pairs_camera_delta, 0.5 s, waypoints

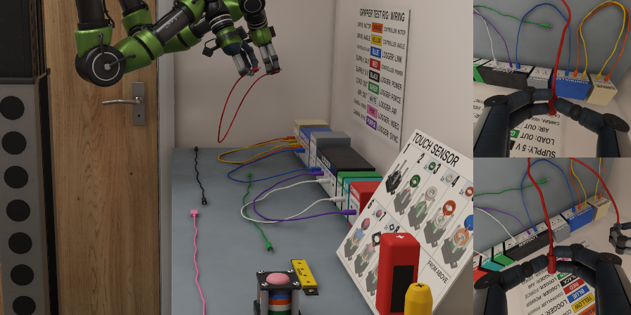R 44 -224 1841, 53 70 47, 6 -59 81, 6, tips 0 -13 128, 12 10 130, -12 11 130. L 107 -247 2030, 31 94 13, -7 -11 99, 3, tips 0 11 126, 12 -8 130, -12 -10 130. Base. Camera 527, 1 -97 -23

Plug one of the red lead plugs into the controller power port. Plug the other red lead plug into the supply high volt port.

R: position x=-1 y=+125 z=+30 grip=-6 thumb thumb_x=+0 thumb_y=+7 thumb_z=-4 index index_x=+0 index_y=-7 index_z=-4 middle middle_x=+0 middle_y=-6 middle_z=-3 | L: position x=-2 y=+124 z=+30 rotation rx=+0.0 ry=-0.1 rz=-0.1 grip=-3 thumb thumb_x=+0 thumb_y=-9 thumb_z=-5 index index_x=+0 index_y=+8 index_z=-6 middle middle_x=+0 middle_y=+11 middle_z=-6 | base forward=+0 left=+0 turn_left=+0.0
